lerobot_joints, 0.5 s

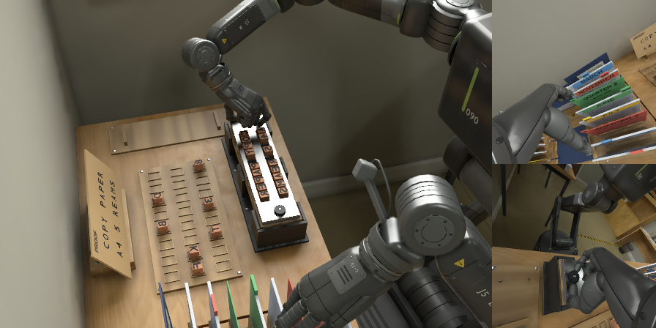R joints 94 58 -110 74 -54 94 52, 412 -379 75, 0 -1 -100, -76 65 -1, 14, tips 14 27 107, 19 66 108, 6 45 63, -10 43 56, -22 42 51. L joints 79 37 -40 97 52 -105 37, 553 230 323, -1 0 -100, -100 0 1, 96, tips 15 12 123, 21 -106 124, 4 -106 125, -13 -107 122, -28 -104 102. Torso joints 277. Base. Camera 778 506 1015, -25 -61 -75, -93 38 1
{"right_j1.pos": 94.0, "right_j2.pos": 57.9, "right_j3.pos": -110.3, "right_j4.pos": 74.1, "right_j5.pos": -54.5, "right_j6.pos": 93.7, "right_j7.pos": 51.6, "right_grip.pos": 14, "right_thumb_x.pos": 13.8, "right_thumb_y.pos": 27.3, "right_thumb_z.pos": 106.8, "right_index_x.pos": 18.6, "right_index_y.pos": 66.5, "right_index_z.pos": 107.5, "right_middle_x.pos": 6.4, "right_middle_y.pos": 45.3, "right_middle_z.pos": 63.0, "right_ring_x.pos": -10.4, "right_ring_y.pos": 43.0, "right_ring_z.pos": 55.8, "right_little_x.pos": -22.1, "right_little_y.pos": 42.1, "right_little_z.pos": 50.6, "left_j1.pos": 79.1, "left_j2.pos": 37.0, "left_j3.pos": -39.8, "left_j4.pos": 97.0, "left_j5.pos": 52.4, "left_j6.pos": -105.1, "left_j7.pos": 37.1, "left_grip.pos": 100, "left_thumb_x.pos": 15.1, "left_thumb_y.pos": 12.0, "left_thumb_z.pos": 123.1, "left_index_x.pos": 21.1, "left_index_y.pos": -105.7, "left_index_z.pos": 124.2, "left_middle_x.pos": 4.0, "left_middle_y.pos": -106.2, "left_middle_z.pos": 125.3, "left_ring_x.pos": -12.5, "left_ring_y.pos": -106.9, "left_ring_z.pos": 121.5, "left_little_x.pos": -28.1, "left_little_y.pos": -104.4, "left_little_z.pos": 102.2, "t1.pos": 277.0, "forward.pos": 0.0, "left.pos": 0.0, "turn_left.pos": 0.0}

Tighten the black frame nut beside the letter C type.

{"right_j1.pos": 95.2, "right_j2.pos": 53.7, "right_j3.pos": -112.7, "right_j4.pos": 74.1, "right_j5.pos": -60.3, "right_j6.pos": 99.6, "right_j7.pos": 37.1, "right_grip.pos": 24, "right_thumb_x.pos": 15.8, "right_thumb_y.pos": 21.9, "right_thumb_z.pos": 106.8, "right_index_x.pos": 16.2, "right_index_y.pos": 74.1, "right_index_z.pos": 107.4, "right_middle_x.pos": 6.4, "right_middle_y.pos": 44.2, "right_middle_z.pos": 72.9, "right_ring_x.pos": -10.3, "right_ring_y.pos": 42.3, "right_ring_z.pos": 63.0, "right_little_x.pos": -21.2, "right_little_y.pos": 40.1, "right_little_z.pos": 57.1, "left_j1.pos": 79.0, "left_j2.pos": 37.0, "left_j3.pos": -39.9, "left_j4.pos": 97.1, "left_j5.pos": 52.4, "left_j6.pos": -105.1, "left_j7.pos": 37.2, "left_grip.pos": 100, "left_thumb_x.pos": 15.1, "left_thumb_y.pos": 12.0, "left_thumb_z.pos": 123.1, "left_index_x.pos": 21.1, "left_index_y.pos": -105.7, "left_index_z.pos": 124.2, "left_middle_x.pos": 4.0, "left_middle_y.pos": -106.2, "left_middle_z.pos": 125.3, "left_ring_x.pos": -12.5, "left_ring_y.pos": -106.9, "left_ring_z.pos": 121.5, "left_little_x.pos": -28.1, "left_little_y.pos": -104.4, "left_little_z.pos": 102.2, "t1.pos": 277.8, "forward.pos": -0.3, "left.pos": -0.4, "turn_left.pos": -0.1}
